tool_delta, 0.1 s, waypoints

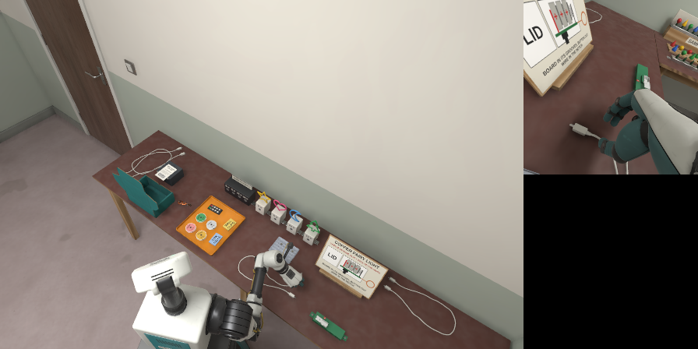R 236 1556 662, 17 96 22, 76 1 -65, 26, tips 15 26 124, 24 67 125, 7 68 125, -10 41 66, -21 39 59. Base. Camera 1617, 3 76 65, 100 -4 0

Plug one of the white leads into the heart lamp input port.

R517499520499482500499t500500500i500501501m500500500r500500500l500500500 B500500501
